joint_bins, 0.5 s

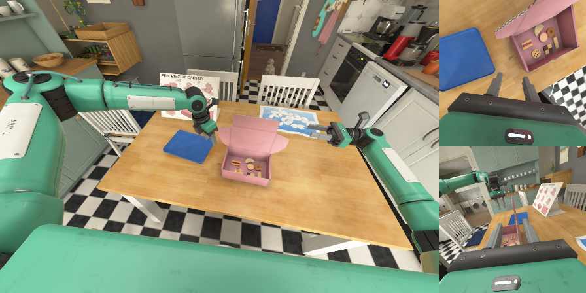R joints 33 50 -25 76 143 -78 99, 631 -332 266, 13 99 0, 99 -13 -6, 45. L joints 98 35 -107 102 96 -64 22, 588 99 209, 5 -21 -98, -69 -72 12, 45. Torso joints 661. Base. Head 6 49. Camera 133 8 689, 65 7 -75, 11 -99 0

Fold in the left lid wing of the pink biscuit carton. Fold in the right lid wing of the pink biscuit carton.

128 128 128 129 128 128 128 104 118 131 144 102 152 130 24 104 128 128 128 128 128 128
